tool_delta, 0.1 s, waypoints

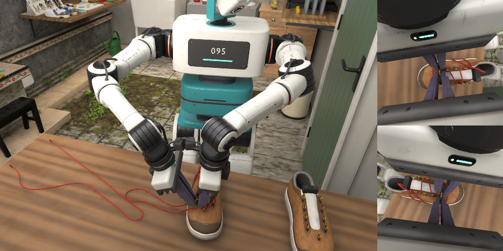R 14 621 582, 42 90 11, -12 17 -98, 5. L 48 615 576, -9 98 19, 13 -18 98, 10. Base. Camera 695, 1 54 84, 100 -1 0

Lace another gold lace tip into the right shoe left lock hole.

R500500500500500500502 L500501499500500500490 B500500499
